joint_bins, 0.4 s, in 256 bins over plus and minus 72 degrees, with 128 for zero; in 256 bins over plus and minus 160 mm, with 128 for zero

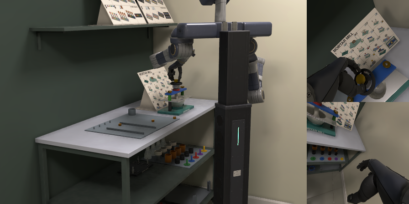R joints 107 14 -61 116 36 -92 -32, 354 -399 151, 0 0 -100, 100 0 0, 84, tips 15 -3 124, 23 96 125, 7 96 125, -10 40 66, -22 39 60. L joints 0 74 -74 64 31 -96 87, 605 1 225, 0 -1 -100, -87 -50 0, 38, tips 15 -20 124, 24 -73 125, 6 -73 125, -10 -41 65, -21 -39 59. Torso joints 706. Base. Camera -1967 1197 644, 91 -36 -20, -37 -93 -1

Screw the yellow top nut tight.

129 127 128 128 127 128 127 223 128 128 128 128 128 128 128 128 128 128 128 128 128 128 128 107 133 136 93 127 110 161 99 128 128 128 128 128 128 128 128 128 128 129 129 128 128 128 129 128 128 128
